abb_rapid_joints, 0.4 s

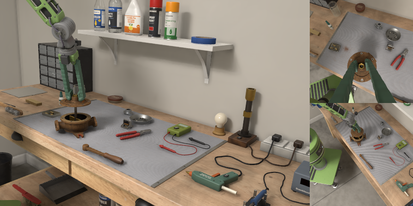R joints -15 25 116 34 33 91, 563 234 170, 8 33 -94, 97 -24 0, 31. Torso joints 104. Camera 756 -1140 549, 12 95 -28, 99 -11 5
MoveAbsJ [-15.3,25.4,116.2,33.6,33.0,91.3], vmax, fine, tool0;
g_MoveTo 30.6;
Set_torso [104.5];

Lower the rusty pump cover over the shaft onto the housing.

MoveAbsJ [-15.3,25.9,116.6,34.3,32.2,90.5], vmax, fine, tool0;
g_MoveTo 0.0;
